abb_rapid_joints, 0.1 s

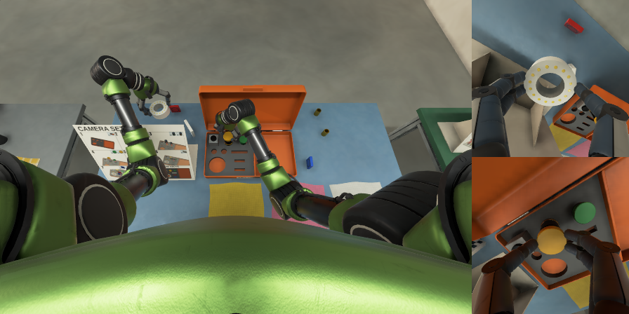R joints -27 10 98 23 -78 143, 496 40 97, -2 -3 -100, -41 -91 3, 40, tips 0 -28 144, 12 29 146, -12 29 146. L joints 22 23 98 43 -109 115, 575 339 203, 0 0 -100, 47 -88 0, 72, tips 0 45 145, 12 -44 146, -12 -44 146. Torso joints 724. Base. Head 0 69. Camera 90 2 854, 36 0 -93, 0 -100 0
T_ROB_R: MoveAbsJ [-27.4,9.7,98.5,23.3,-77.7,142.8], vmax, fine, tool0;
T_ROB_R: g_MoveTo 40.1;
T_ROB_R: Set_thumb [0.0,-27.9,143.9];
T_ROB_R: Set_index [11.5,29.3,146.1];
T_ROB_R: Set_middle [-11.5,29.4,146.0];
T_ROB_L: MoveAbsJ [21.5,22.6,98.2,42.8,-109.1,115.4], vmax, fine, tool0;
T_ROB_L: g_MoveTo 71.9;
T_ROB_L: Set_thumb [0.0,45.1,145.1];
T_ROB_L: Set_index [11.5,-43.9,146.5];
T_ROB_L: Set_middle [-11.5,-43.9,146.5];
Set_torso [724.1];
Set_base [0.0,0.0,0.0];
Set_head [0.0,68.7];

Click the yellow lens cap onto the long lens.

T_ROB_R: MoveAbsJ [-27.5,9.7,98.0,23.4,-77.1,142.7], vmax, fine, tool0;
T_ROB_R: g_MoveTo 25.6;
T_ROB_R: Set_thumb [0.0,-14.7,140.6];
T_ROB_R: Set_index [11.5,17.6,143.7];
T_ROB_R: Set_middle [-11.5,18.0,143.7];
T_ROB_L: g_MoveTo 56.9;
T_ROB_L: Set_thumb [0.0,27.3,143.2];
T_ROB_L: Set_index [11.5,-29.2,145.4];
T_ROB_L: Set_middle [-11.5,-29.2,144.7];
Set_base [0.0,0.1,0.0];
Set_head [0.0,68.6];
